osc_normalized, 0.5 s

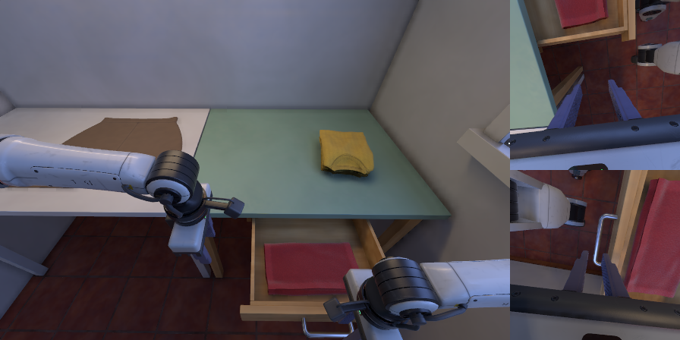R 221 -199 791, -8 0 -100, 100 4 -9, 27. L 352 129 893, 5 0 -100, -100 -5 -5, 52. Base. Head 3 45. Camera 151 4 1360, 70 4 -71, 5 -100 0

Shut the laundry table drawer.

[-0.014, 0.069, -0.276, 0.008, -0.136, 0.001, 0.63, 0.004, 0.304, 0.037, 0.000, 0.000, 0.000, 0.18, 0.000, 0.000, 0.000, 0.000, 0.000]
